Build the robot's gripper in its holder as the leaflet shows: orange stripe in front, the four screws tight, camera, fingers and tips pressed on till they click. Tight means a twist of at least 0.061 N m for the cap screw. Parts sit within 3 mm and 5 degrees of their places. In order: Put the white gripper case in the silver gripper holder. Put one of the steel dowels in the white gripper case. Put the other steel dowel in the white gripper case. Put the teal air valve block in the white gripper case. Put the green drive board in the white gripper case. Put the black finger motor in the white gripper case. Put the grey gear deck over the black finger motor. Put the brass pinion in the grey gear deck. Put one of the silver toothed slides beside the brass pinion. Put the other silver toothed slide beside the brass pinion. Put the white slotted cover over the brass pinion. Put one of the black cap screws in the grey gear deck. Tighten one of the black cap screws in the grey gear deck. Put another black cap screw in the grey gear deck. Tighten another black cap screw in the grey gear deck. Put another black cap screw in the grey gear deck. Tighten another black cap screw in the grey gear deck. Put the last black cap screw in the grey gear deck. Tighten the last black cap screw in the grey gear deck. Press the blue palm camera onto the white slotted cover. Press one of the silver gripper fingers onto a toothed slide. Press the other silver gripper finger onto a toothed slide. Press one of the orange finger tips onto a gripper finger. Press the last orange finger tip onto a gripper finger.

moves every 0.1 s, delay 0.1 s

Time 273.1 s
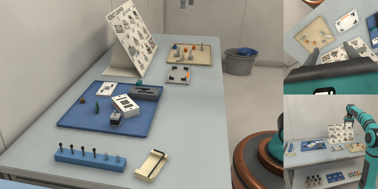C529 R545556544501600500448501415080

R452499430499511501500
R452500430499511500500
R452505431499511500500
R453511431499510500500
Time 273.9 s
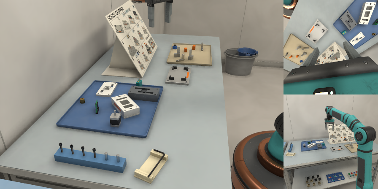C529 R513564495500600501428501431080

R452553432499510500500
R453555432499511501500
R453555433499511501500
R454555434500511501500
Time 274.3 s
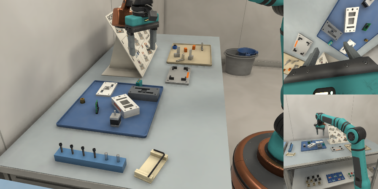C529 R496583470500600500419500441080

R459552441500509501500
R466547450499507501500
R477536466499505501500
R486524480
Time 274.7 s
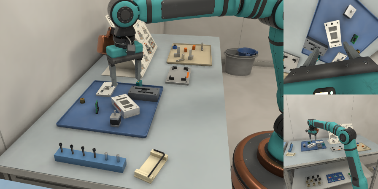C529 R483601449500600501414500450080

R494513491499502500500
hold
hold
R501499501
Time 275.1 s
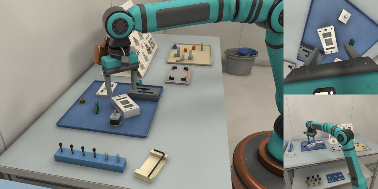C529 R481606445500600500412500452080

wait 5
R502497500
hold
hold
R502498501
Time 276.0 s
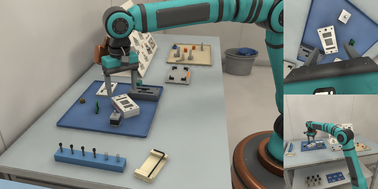C529 R481606445500600500412500452080

R502498501
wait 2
R503502501
R505507501501500500500
R506516501
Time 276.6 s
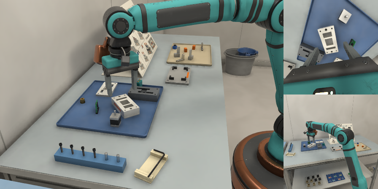C529 R481607446500600500412500452080

R506523501
R504528501500500501500
R503528501
R501522501
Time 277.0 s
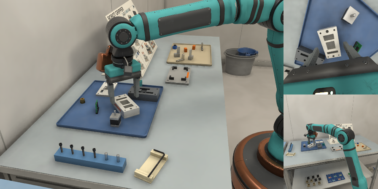C529 R482615446500600501412500452080

R501515500
R501508501
R501502500500500500460
R501499501500500500460
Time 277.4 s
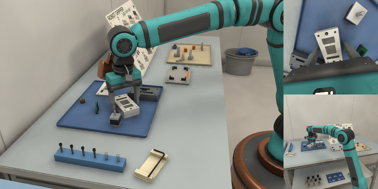C529 R482621446500600501412500452080

R501498500500500500460
R501498500500500500490
R501498500500500500490
R501498500500500500490
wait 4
R502492501
R502485501
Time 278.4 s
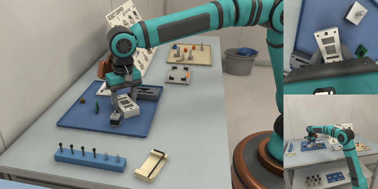C529 R482621446500600501412500452057

R502472501
R503463502500498501500
R508463508500492500500
R516469517500483500500
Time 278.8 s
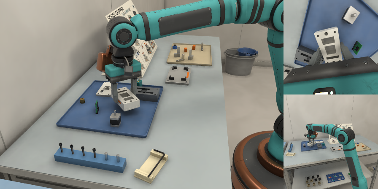C529 R483612446500600501413500451057

R527481530500470500500
R537490542500458500500
R545495550500449500500
R548497554500445500500
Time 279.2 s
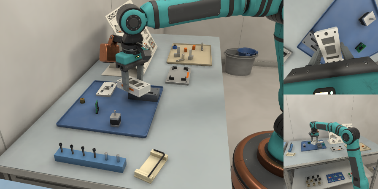C529 R492606457500600500438500421057

R549497556501443500500
R550498557501442500500
R549498556501442500500
R549498555500443499500
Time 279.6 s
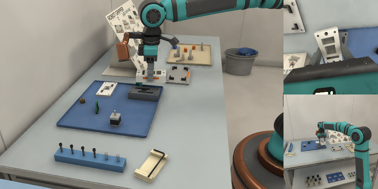C529 R508606477499600500503500400057

R548498555501443499500
R548498555501444499500
R547498554501445499500
R546498552500447499500
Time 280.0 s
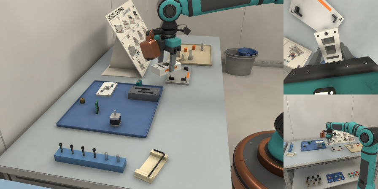C529 R521606495499600500560501420057

R541501546500452499500
R532507536500462500500
R521512524501475500500
R511513513501487500500
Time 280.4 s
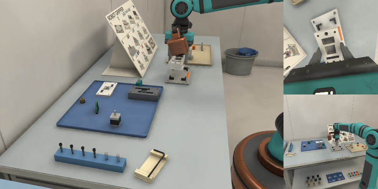C529 R536608513499600500596501471057

R505511505
hold
R501501500
hold
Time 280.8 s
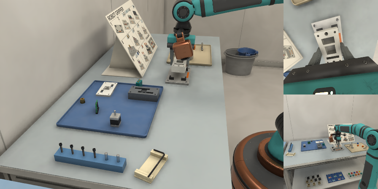C529 R538611515499600501598501478057

hold
R501499500500499500500
R501501500
R500504499
R500505499
R500505499
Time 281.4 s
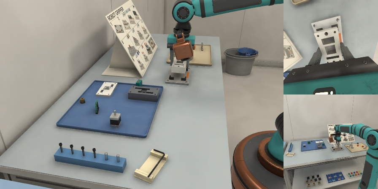C529 R538612515499600501598501479057

R501505499
R501505499
R501505499
R501504500
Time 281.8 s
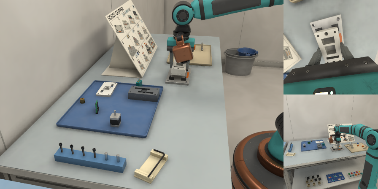C529 R538614515500600501598501479057

R501504500
R501505500
R501505500
R501505500
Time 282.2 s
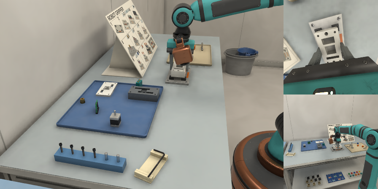C529 R538617515499600501598501479057

R501505500
R501504500
hold
R501500500500500500500
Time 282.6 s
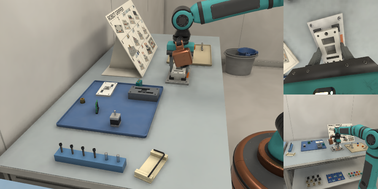C529 R538619515500600500598500479057

hold
hold
R501498500500500500500
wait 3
R501499500500500500514
R501499500500500500509
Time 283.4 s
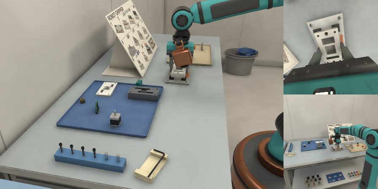C529 R538619515500600500598500479057

hold
hold
R501497500
R501492500
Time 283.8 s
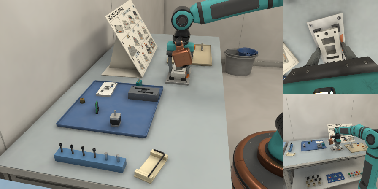C529 R537619515500600500598500479066

R501484499
R500472497500499500500
R497465490500498500500
R491466478500496500500
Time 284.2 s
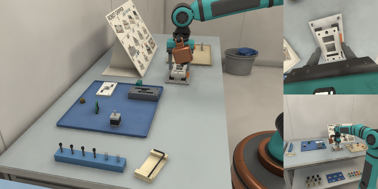C529 R537616514500600500598500479066

R485474463500494500464
R478486446500491500500
R473493435500490500500
R470498427500488500500
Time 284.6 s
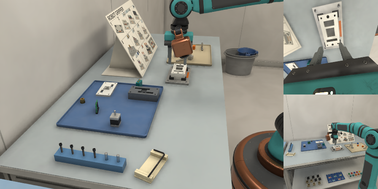C529 R533605503500600500599500485041

R468499424500488500500
R468500423499488500500
R468500423499488500500
R468500423499488500500
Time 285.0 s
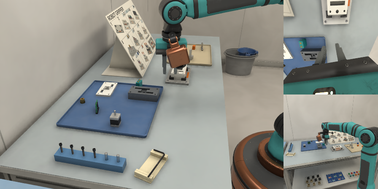C529 R523605477500600501600500500030

R468499423499487500500
R468500423499487500500
R468500424499487501500
R468500424499488501500
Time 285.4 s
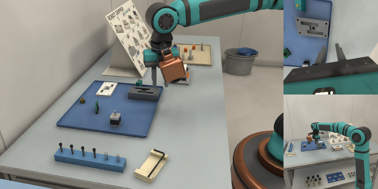C529 R512605450501600501599499515030

R468499424499488501500
R468499423499488500500
R468499423499488500500
R468500423499488500500
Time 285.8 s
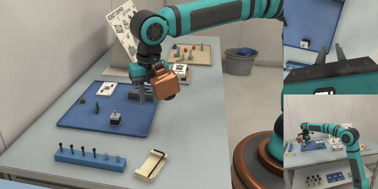C529 R502605422500600501596500529030

R468500424499488500500
R468500426500487500500
R470501430500488500500
R475504441499490501500
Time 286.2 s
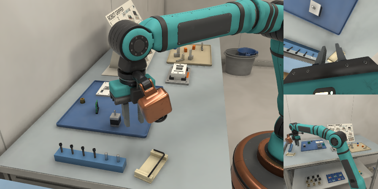C529 R491605395501600501590499543030

R481508454499493501500
R489510472499495501500
R494510485
R498506495
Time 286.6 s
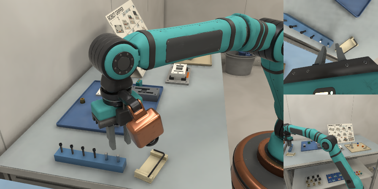C529 R484608377500600501585499552030

hold
R501500500500500500500
hold
hold
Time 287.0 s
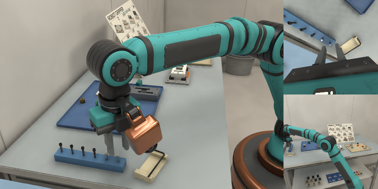C529 R484610375500600500585500553030

hold
R500501501
R499504501
R499510500
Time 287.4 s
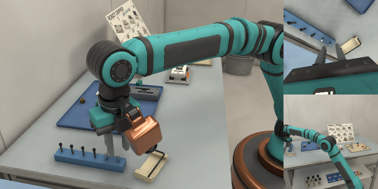C529 R483611375500600500585500553030

R500514500500501500500
R501513500
R501510501
hold
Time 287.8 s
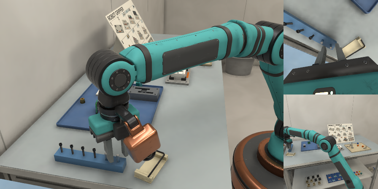C529 R483615375500600500585499552030

R501501501499500500470
hold
hold
hold
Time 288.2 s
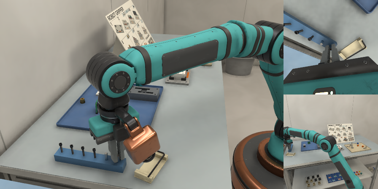C529 R483617376501600500585500552008

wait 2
R502492500
R502485500
R501471500
R501461501
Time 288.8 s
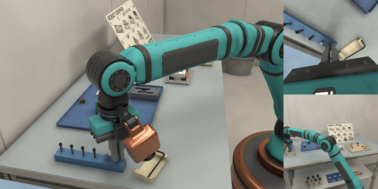C529 R483616375501600500585500552006

R503458505
R507463511
R512475524
R518485537
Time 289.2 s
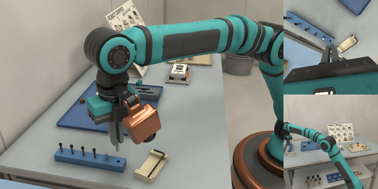C529 R483602377501600500585500552006

R525493552
R530496562500499501500
R533497569
R534498571
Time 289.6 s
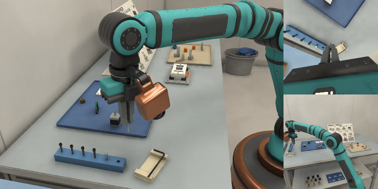C529 R489599390501600500585500552006

R534498572
R533499572
R533498571
R533498571
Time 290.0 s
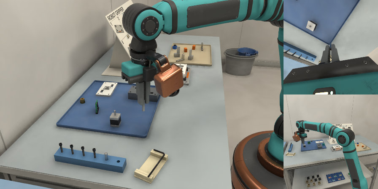C529 R500599418500600499585501553006

R534498571
R534498572
R534498572
R534498572
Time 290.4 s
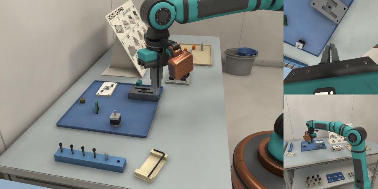C529 R511599444500600499585501553006

R534498572501499499500
R533498572
R533498572
R533498571501500500500
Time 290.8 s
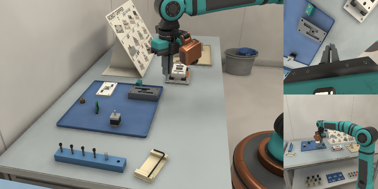C529 R521599469500600499584500554006

R532498568
R529499562
R522505550
R516511536
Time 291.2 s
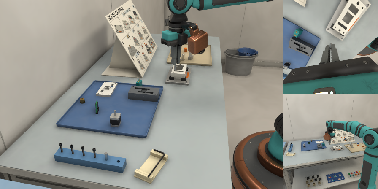C529 R531599493500600499584501554006

R509514521
R505513509
R502507503
hold
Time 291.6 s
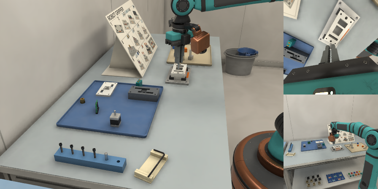C529 R535604503500600500584500554006

hold
hold
R501500500
R501502500
R501505500
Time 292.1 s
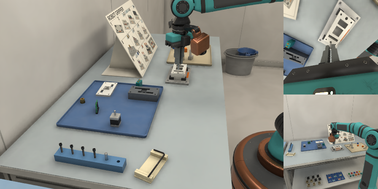C529 R535605503500600500584500554006

R501506500
R501506500
R501505500
R501505500
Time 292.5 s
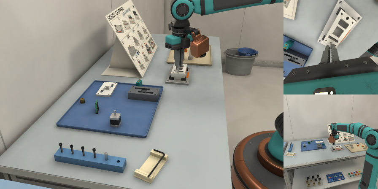C529 R535607503500600500584500554006

R501505500
R501505500
R501505500
R501505501
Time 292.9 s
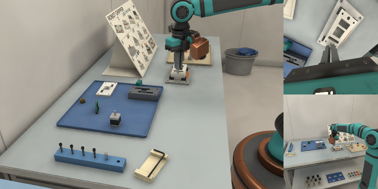C529 R535609503500600500584500554006

R501506501
R501506500
R501506500
R501505500
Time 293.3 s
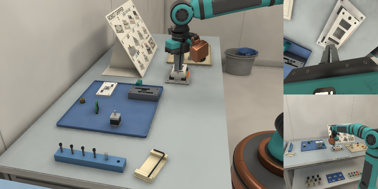C529 R535612503500600500584500554006

R501505500
R501504500
hold
hold
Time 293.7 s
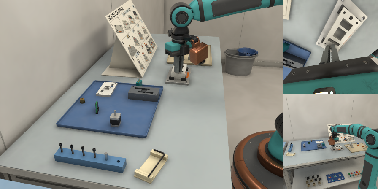C529 R535614503500600500584500554006

R502500500499500500514
R502500500499500500510
hold
hold
R501498500
